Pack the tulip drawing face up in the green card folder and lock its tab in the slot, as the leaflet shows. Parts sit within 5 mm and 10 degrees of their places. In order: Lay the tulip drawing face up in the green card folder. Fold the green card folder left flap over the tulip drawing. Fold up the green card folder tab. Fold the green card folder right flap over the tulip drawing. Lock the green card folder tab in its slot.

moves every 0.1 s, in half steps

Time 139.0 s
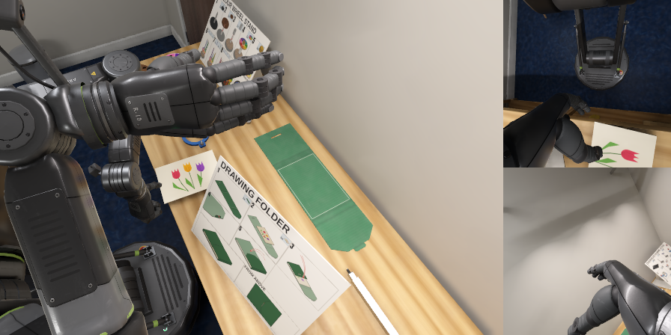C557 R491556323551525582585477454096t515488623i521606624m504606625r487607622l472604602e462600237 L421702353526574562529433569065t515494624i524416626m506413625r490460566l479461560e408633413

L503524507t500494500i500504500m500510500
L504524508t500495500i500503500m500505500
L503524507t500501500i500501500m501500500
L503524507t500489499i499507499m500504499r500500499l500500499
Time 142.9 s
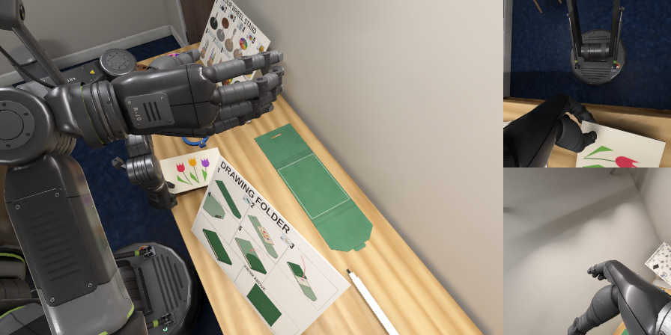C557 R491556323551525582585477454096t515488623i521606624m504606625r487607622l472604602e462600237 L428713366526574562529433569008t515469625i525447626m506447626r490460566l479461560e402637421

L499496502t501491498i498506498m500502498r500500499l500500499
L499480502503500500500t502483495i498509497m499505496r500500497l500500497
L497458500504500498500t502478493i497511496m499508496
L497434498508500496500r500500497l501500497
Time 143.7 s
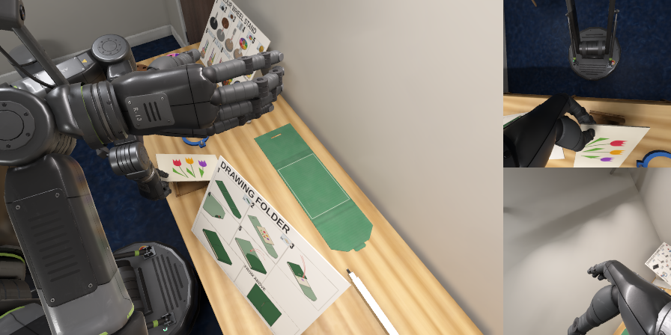C557 R491556323551525582585477454096t515488623i521606624m504606625r487607622l472604602e462600237 L428691366529568568526426562000t514464624i524452625m507449624r490460561l479460554e404624419

L497412500511500495500
L497442500
L497474500504498501500t503487496i498505498m499504499r500499498l500499498
L497496500502498501500t503485495i498506498m499504498
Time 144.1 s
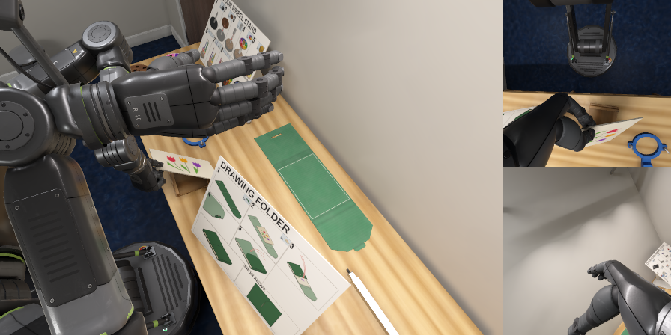C557 R491556323551525582585477454096t515488623i521606624m504606625r487607622l472604602e462600237 L428679366531564571525423559000t514464624i523453625m507450623r490460559l479460553e404616418

Lt504483494i498507497m499505498
Lt504481493i498508497m499506497r499499499l500499499
L500482503504502498500
L504448505508504496500i498506498r499499499
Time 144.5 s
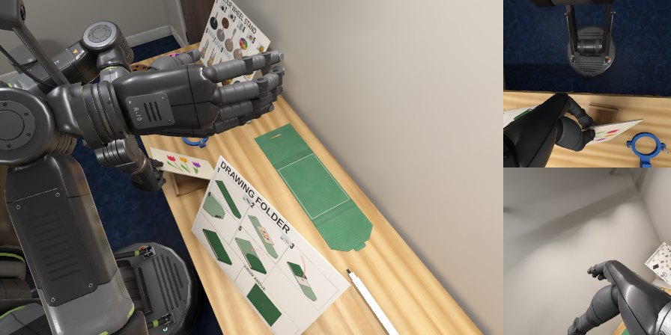C557 R491556323551525582585477454096t515488623i521606624m504606625r487607622l472604602e462600237 L428678366530563572525422558000t514465624i523453625m507450623r490459557l478459551e404615417

L515424510508510496500r500498499l500499500
L531426519508520496500
L545446529507530497500
L553468535504534498500
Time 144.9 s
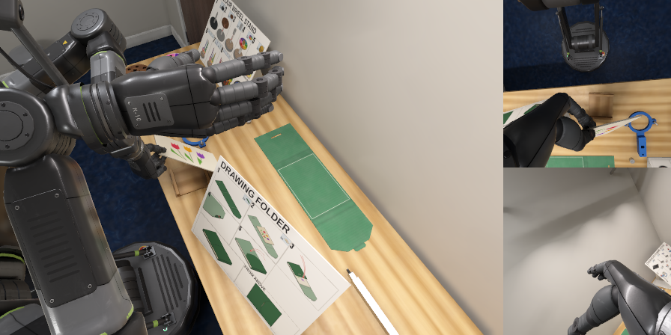C557 R491556323551525582585477454096t515488623i521606624m504606625r487607622l472604602e462600237 L434665369541558570530419550000t514465624i523453624m507450623r490457556l478458551e401607418

L557484538501536498500
L557494538501536498500
L557498538501536498500
L558498539501536498500
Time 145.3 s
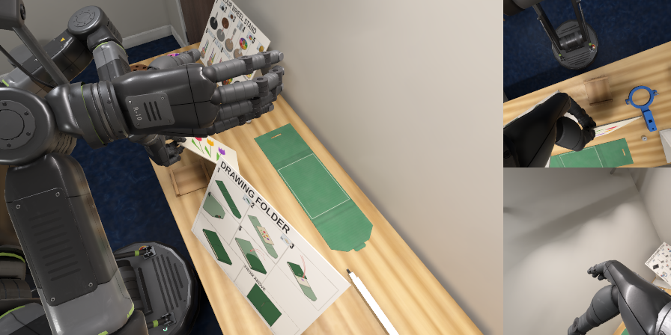C557 R491556324551525582585477454096t515488623i521606624m504606625r487607622l472604602e462600237 L447663377558558558541418540000t514465624i523453624m507450623r490457556l478458551e397609423

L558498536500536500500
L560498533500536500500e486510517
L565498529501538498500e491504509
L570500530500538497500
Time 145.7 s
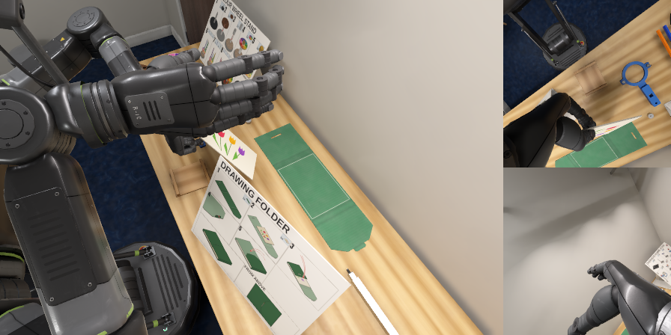C557 R491556324551525582585476454096t515488623i521606624m504606625r487607622l472604602e462600237 L461663383570558541550418529000t514465624i523453624m507450623r490457556l478458551e394611427

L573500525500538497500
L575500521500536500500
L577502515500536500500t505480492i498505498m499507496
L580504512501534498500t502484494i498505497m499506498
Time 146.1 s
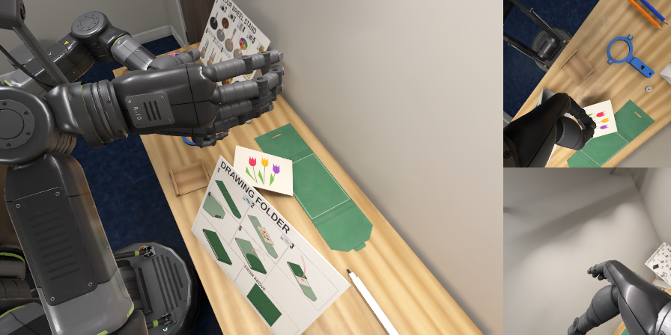C557 R491556324551525582585477454096t515488623i521606624m504606625r487607622l472604602e462600237 L477664387578558522556419515000t515460623i523454624m506452623r490457556l478458551e396614426

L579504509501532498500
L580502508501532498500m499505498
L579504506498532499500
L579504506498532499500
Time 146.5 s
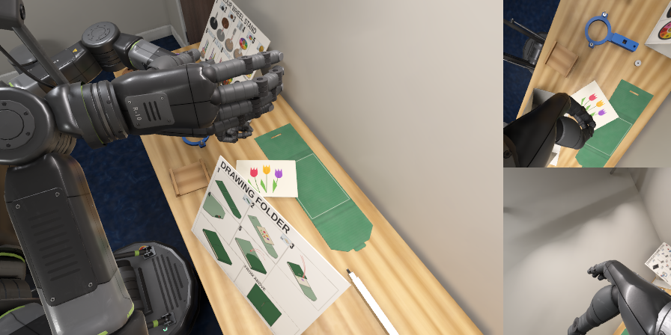C557 R491556323551525582585477454096t515488623i521606624m504606625r487607622l472604602e462600237 L494665389582558503558418502000t515459623i523452624m506453623r490457556l478458551e403618420

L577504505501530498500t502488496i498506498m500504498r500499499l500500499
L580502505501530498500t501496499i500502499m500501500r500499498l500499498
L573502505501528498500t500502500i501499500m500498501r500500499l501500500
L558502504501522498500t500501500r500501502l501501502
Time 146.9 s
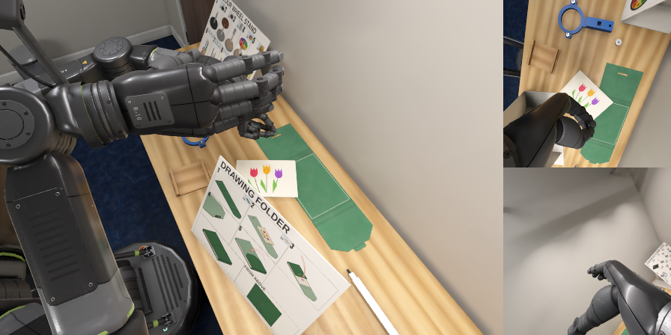C557 R491556323552525582585477454096t515488623i521606624m504606625r487607622l472604602e462600237 L511666389580558486557418491000t515460623i524451625m506452624r490456554l478457549e412621408

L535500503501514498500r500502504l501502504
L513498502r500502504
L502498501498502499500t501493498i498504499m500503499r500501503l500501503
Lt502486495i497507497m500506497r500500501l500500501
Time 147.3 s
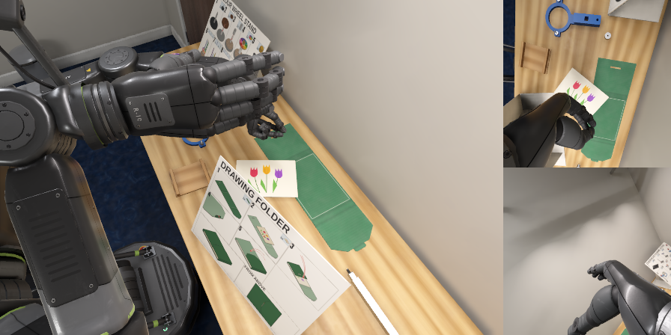C557 R491556323551525582585477454096t515488623i521606624m504606625r487607622l472604602e462600237 L516667389580558481556418487000t515460623i524451625m506451624r490459559l478459553e415622402

Lt502486495r500499498l500499498
Lt501492497i499504498m499503498r500500498l500500498
Lt500498499i501497501m499503498r500500498l500500499
Lt499513503i501479505m498509486r500501500
